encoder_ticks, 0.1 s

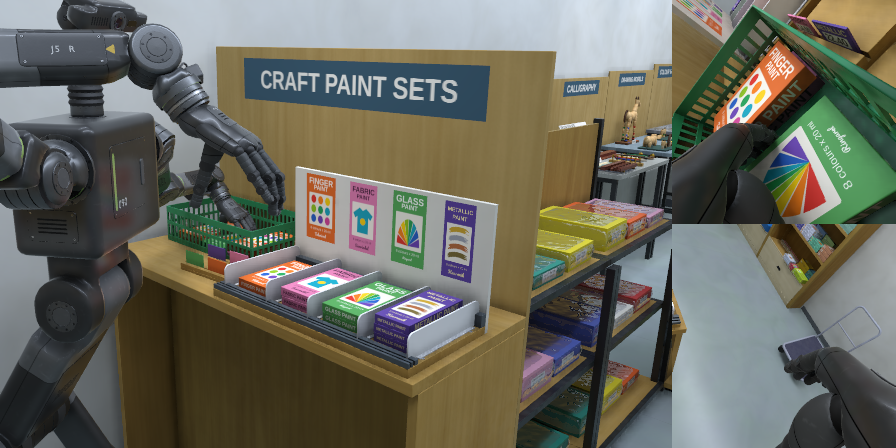R joints 3 122 18 119 106 -61 40, 381 -326 405, 0 0 -100, 100 0 0, 96, tips 15 -12 123, 21 106 124, 4 106 125, -13 107 122, -28 104 102. L joints -34 51 73 45 85 -95 -115, 55 734 16, 10 10 -99, -81 58 -2, 96, tips 15 17 120, 21 -111 121, 4 -107 125, -12 -108 121, -28 -102 103. Torso joints 381. Base. Camera 639 -1174 613, -13 96 -26, 99 14 2
2085,3437,2254,3405,3249,1355,2499,96,15,-12,123,21,106,124,4,106,125,-13,107,122,-28,104,102,1662,2624,2874,2565,3013,964,743,96,15,17,120,21,-111,121,4,-107,125,-12,-108,121,-28,-102,103,381,0,0,2048

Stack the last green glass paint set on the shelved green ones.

2086,3436,2254,3405,3249,1355,2500,96,15,-12,123,21,106,124,4,106,125,-13,107,122,-28,104,102,1662,2627,2874,2560,3013,964,739,95,15,11,122,21,-107,123,4,-105,125,-12,-104,121,-28,-103,103,381,0,0,2048
